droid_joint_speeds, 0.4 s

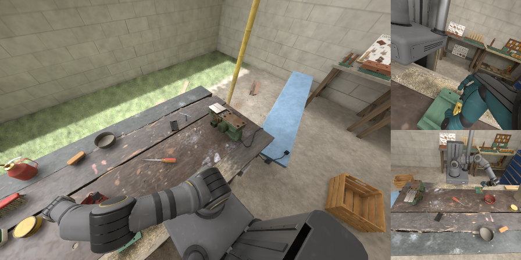R joints -79 64 -35 71 -132 -99 51, 216 345 892, -4 -44 -90, -99 11 -1, 30, tips 13 10 91, 13 69 91, 6 36 62. Torso joints 593. Base. Head -38 52. Camera -1 115 1558, 49 -39 -78, -62 -78 0

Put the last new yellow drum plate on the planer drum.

[0.00, -0.01, 0.00, 0.01, 0.00, 0.00, -0.01, 0.63, 0.000, 0.000, 0.000, 0.000, 0.000, 0.000, 0.000, 0.000, 0.000, 0.000, -0.004, 0.062, 0.001, 0.00, 0.00]
